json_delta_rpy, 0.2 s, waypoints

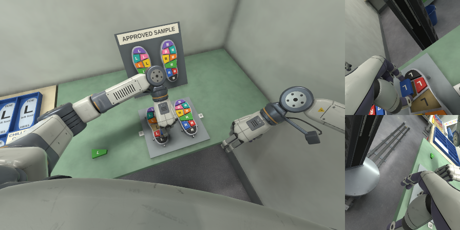R 365 -188 107, 0 1 -100, -49 87 1, 86, tips 15 -4 124, 24 98 126, 6 98 126, -10 40 66, -22 39 60. L 400 98 60, -3 -2 -100, 87 49 -4, 20, tips 15 -22 124, 15 -70 125, 7 -45 62, -10 -42 56, -22 -42 51. Base. Head 10 57. Camera 118 12 625, 53 9 -84, 17 -99 0

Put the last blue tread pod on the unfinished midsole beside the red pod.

{"right": {"position": {"x": 0.2, "y": 0.2, "z": 0.3}, "thumb": {"thumb_x": 0.1, "thumb_y": -1.5, "thumb_z": 0.0}, "index": {"index_x": 0.0, "index_y": 0.2, "index_z": 0.0}, "middle": {"middle_x": 0.0, "middle_y": 0.7, "middle_z": -0.1}, "ring": {"ring_x": 0.0, "ring_y": 0.1, "ring_z": 0.1}, "little": {"little_x": 0.6, "little_y": 1.1, "little_z": -1.3}}, "left": {"position": {"x": 0.5, "y": 0.4, "z": -6.9}, "rotation": {"roll": -3.3, "pitch": 4.5, "yaw": -0.6}, "grip": 0.04, "thumb": {"thumb_x": 0.9, "thumb_y": -12.4, "thumb_z": -2.7}, "index": {"index_x": 1.5, "index_y": 12.0, "index_z": -2.9}, "middle": {"middle_x": 0.0, "middle_y": 0.8, "middle_z": 0.5}, "ring": {"ring_x": -0.1, "ring_y": -0.2, "ring_z": -0.2}, "little": {"little_x": 0.3, "little_y": 0.0, "little_z": 0.0}}, "base": {"forward": 0.2, "left": -0.2, "turn_left": 0.0}, "head": {"pan": 0.4, "tilt": 0.0}}
